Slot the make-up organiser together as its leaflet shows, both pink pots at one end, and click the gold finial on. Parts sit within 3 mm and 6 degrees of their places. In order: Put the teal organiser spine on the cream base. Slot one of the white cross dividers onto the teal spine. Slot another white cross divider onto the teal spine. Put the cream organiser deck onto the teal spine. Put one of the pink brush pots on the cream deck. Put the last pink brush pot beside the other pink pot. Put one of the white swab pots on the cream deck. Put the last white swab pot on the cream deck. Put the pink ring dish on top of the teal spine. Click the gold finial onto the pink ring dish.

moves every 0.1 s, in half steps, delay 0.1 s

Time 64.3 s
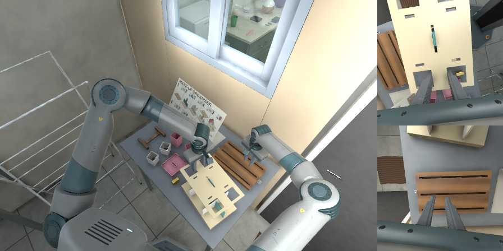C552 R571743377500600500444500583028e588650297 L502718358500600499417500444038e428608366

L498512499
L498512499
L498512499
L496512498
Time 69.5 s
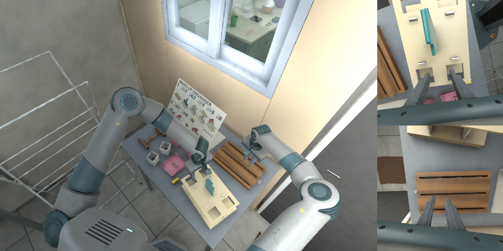C552 R571743377500600500444500583028e588650297 L502740358500600500417500444057e437618369

L475470608500512500500e433540549
L469486637500514500505e423572564
L466502648500514500500
L465512650500514500500
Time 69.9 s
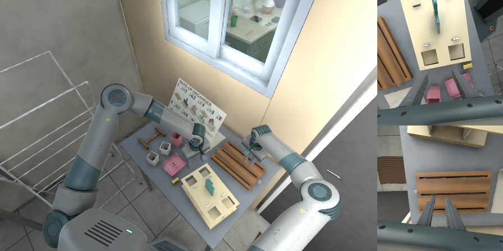C552 R571743377500600500444500583028e588650297 L499733374500600499413500450068e425622376

L469520632502514501500
L474524610502512501500
L483528574503510499500
L488526546503506499503
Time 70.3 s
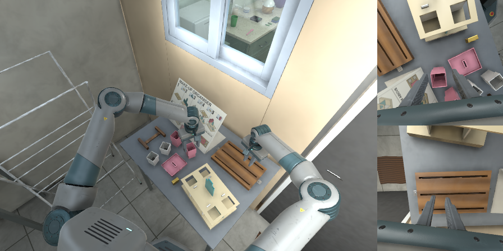C552 R570743377500600500444500583028e589650296 L494736398500600499409499458068e417634384

L495518520
L497508505
hold
hold
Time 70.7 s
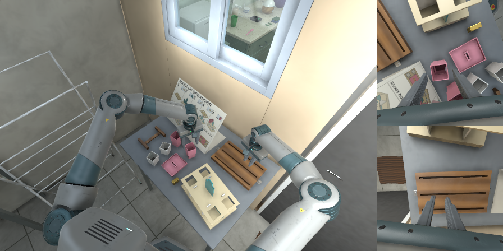C552 R571743377500600500444500583028e589650296 L493740405500600499408500460071e416638385

L498498499
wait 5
L499498497
hold
hold
L499498497
hold
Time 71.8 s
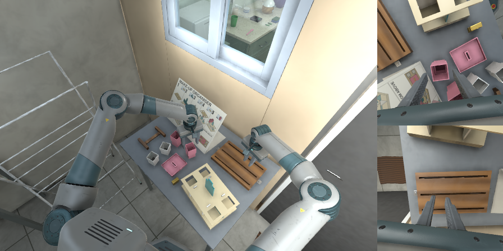C552 R571743377500600500444500583028e589650296 L493740404500600500408500460071e416638385

hold
L498516499
L498536499500502500500
L498558499e507554513
L498564499e509560513
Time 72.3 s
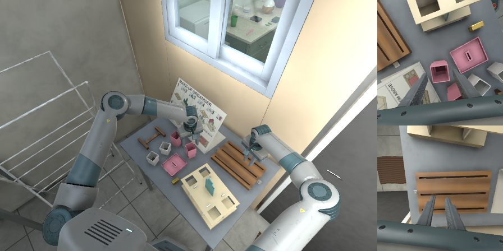C552 R571743377500600500444500583028e589650296 L493744404500600500408500461071e417640385

L498556499e508554511
L496540498
L497520496
hold
